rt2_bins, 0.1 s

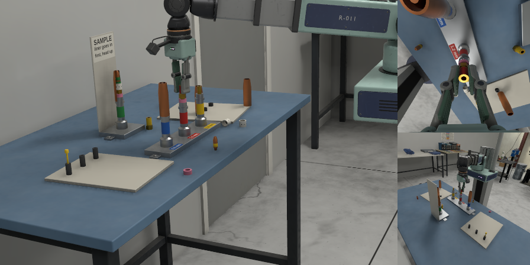R 607 267 992, 0 0 -100, 94 -33 0, 15. Camera -205 1782 1388, 43 -85 -29, -90 -44 -5

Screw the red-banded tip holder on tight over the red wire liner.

0 128 128 128 128 128 107 234
